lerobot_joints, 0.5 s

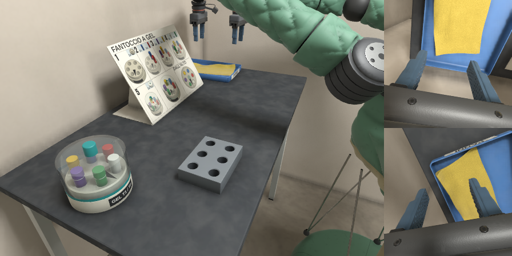R joints 98 -8 -86 63 -85 96 -156, 807 327 166, 0 0 -100, -73 68 0, 60. L joints -51 139 34 73 126 -75 66, 912 504 167, 0 0 -100, -80 60 0, 60. Torso joints 549. Base. Camera -449 752 474, 84 -12 -53, -16 -99 -3
{"right_j1.pos": 98.0, "right_j2.pos": -7.5, "right_j3.pos": -85.7, "right_j4.pos": 62.8, "right_j5.pos": -85.0, "right_j6.pos": 96.1, "right_j7.pos": -156.1, "right_grip.pos": 55, "left_j1.pos": -50.8, "left_j2.pos": 139.0, "left_j3.pos": 34.5, "left_j4.pos": 73.5, "left_j5.pos": 125.8, "left_j6.pos": -75.0, "left_j7.pos": 66.3, "left_grip.pos": 55, "t1.pos": 549.4, "forward.pos": 0.0, "left.pos": 0.0, "turn_left.pos": 0.0}

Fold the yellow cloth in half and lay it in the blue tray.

{"right_j1.pos": 98.0, "right_j2.pos": -7.5, "right_j3.pos": -85.7, "right_j4.pos": 62.8, "right_j5.pos": -85.0, "right_j6.pos": 96.1, "right_j7.pos": -156.1, "right_grip.pos": 55, "left_j1.pos": -50.9, "left_j2.pos": 139.2, "left_j3.pos": 34.6, "left_j4.pos": 73.1, "left_j5.pos": 125.8, "left_j6.pos": -75.1, "left_j7.pos": 66.2, "left_grip.pos": 55, "t1.pos": 549.4, "forward.pos": 0.1, "left.pos": 0.0, "turn_left.pos": 0.0}
